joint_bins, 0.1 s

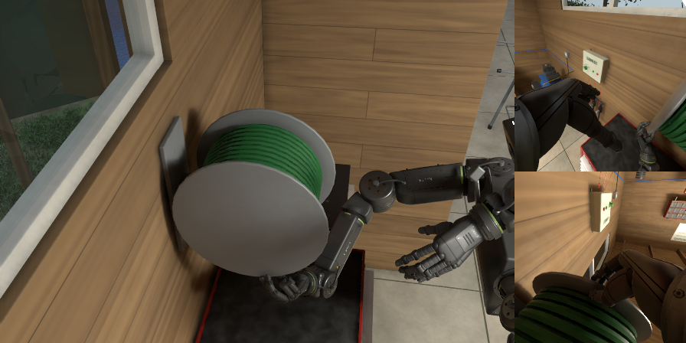R joints 80 1 -113 67 -77 -64 37, 619 148 1319, 62 4 78, -2 100 -3, 12, tips 12 24 104, 21 49 107, 5 49 104, -8 34 48, -18 34 44. L joints 33 139 30 129 115 -77 130, 331 237 1564, 67 -30 -67, -40 -91 0, 81, tips 13 10 103, 18 -89 104, 3 -89 105, -11 -90 102, -24 -88 86. Torso joints 920. Camera 462 915 2278, 17 -75 -64, -98 -19 -4

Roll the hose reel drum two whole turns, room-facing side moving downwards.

134 137 137 164 161 130 100 65 128 129 127 127 131 129 128 128 128 128 128 128 128 128 128 128 128 128 127 128 128 127 255 128 128 128 128 128 128 128 128 128 128 128 128 128 128 128 127
